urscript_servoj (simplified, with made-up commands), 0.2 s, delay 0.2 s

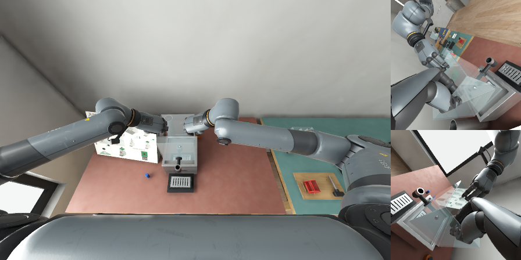R joints 43 54 -64 130 49 -51 -12, 460 6 341, 33 -1 -94, 2 100 0, 0, tips 17 40 123, 24 53 125, 6 54 124, -14 43 56. L joints 17 77 -34 134 80 -46 -46, 461 162 340, 33 0 -94, 2 100 0, 0, tips 17 -39 123, 24 -53 125, 6 -53 125, -13 -52 121. Torso joints 838. Base. Head 0 55. Camera 124 0 842, 57 0 -82, 0 -100 0
right: servoj([0.7536, 0.9414, -1.1140, 2.2623, 0.8581, -0.8939, -0.2068])
right: rq_move(255)
right: set_thumb([0.017, 0.040, 0.123])
right: set_index([0.024, 0.053, 0.125])
right: set_middle([0.006, 0.054, 0.124])
right: set_ring([-0.014, 0.043, 0.056])
left: servoj([0.3042, 1.3387, -0.5992, 2.3411, 1.3893, -0.8075, -0.8086])
left: rq_move(255)
left: set_thumb([0.017, -0.039, 0.123])
left: set_index([0.024, -0.053, 0.125])
left: set_middle([0.006, -0.053, 0.125])
left: set_ring([-0.013, -0.052, 0.121])
set_torso([0.838])
set_base([0.000, 0.000, 0.0000])
set_head([0.0020, 0.9585])

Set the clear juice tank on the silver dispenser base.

right: servoj([0.7421, 0.9317, -1.1242, 2.2550, 0.8347, -0.8898, -0.2038])
right: set_thumb([0.021, 0.064, 0.111])
right: set_index([0.023, 0.038, 0.119])
right: set_middle([0.006, 0.043, 0.118])
left: servoj([0.2917, 1.3355, -0.6083, 2.3380, 1.3718, -0.7960, -0.8106])
left: rq_move(254)
left: set_thumb([0.021, -0.066, 0.111])
left: set_index([0.023, -0.035, 0.117])
left: set_middle([0.006, -0.047, 0.122])
left: set_ring([-0.013, -0.047, 0.119])
set_base([0.000, 0.000, 0.0001])
